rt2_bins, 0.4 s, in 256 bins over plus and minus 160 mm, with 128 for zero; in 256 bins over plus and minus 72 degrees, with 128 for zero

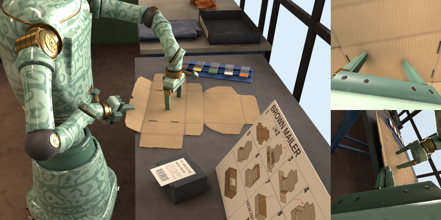R 330 -65 29, 64 69 -34, 47 0 88, 3. L 498 29 15, 0 0 -100, -38 -92 0, 100. Base. Camera 555 -1218 794, -6 83 -55, 100 7 0

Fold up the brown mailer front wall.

0 137 128 137 128 156 128 255 128 128 128 128 128 128 22 128 128 128
